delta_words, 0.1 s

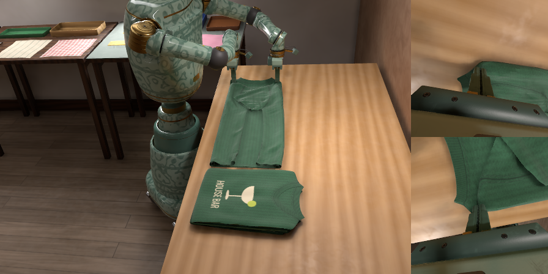R 49 954 1904, -1 100 -4, -16 -4 -99, 2. L 259 954 1867, -1 100 -4, -17 -4 -99, 2. Base. Camera 993, -5 56 83, 100 10 0

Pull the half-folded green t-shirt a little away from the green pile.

R up 13 tipaway 0 close 2 L left 1 up 13 near 1 tipaway 0 close 2 B500500500
